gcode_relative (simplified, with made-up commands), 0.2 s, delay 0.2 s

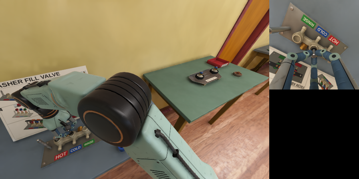R 385 427 1030, 0 0 -100, -19 98 0, 9, tips 0 -13 146, 11 6 146, -10 6 146. Base. Camera 52 182 1516, 70 -25 -67, -33 -94 0

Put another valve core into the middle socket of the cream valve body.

G91 G1 X0.1 Y0.1 Z-6.9 A0.0 B0.0 C0.0 S0.0
